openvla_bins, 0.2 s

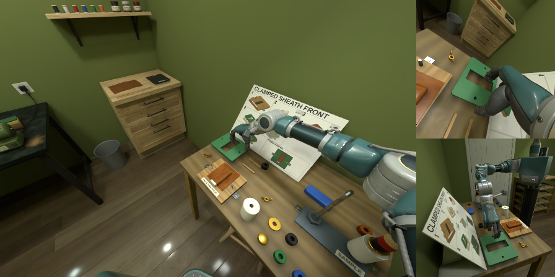R 152 27 696, 0 73 68, -58 -55 60, 73, tips 15 2 125, 24 91 125, 6 90 125, -10 41 66, -21 39 59. Base. Camera 1353, 0 -73 -68

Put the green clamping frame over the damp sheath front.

129 131 134 127 124 123 194 128 128 128 128 128 128 128 128 128 128 128 128 128 128 128 128 128 128
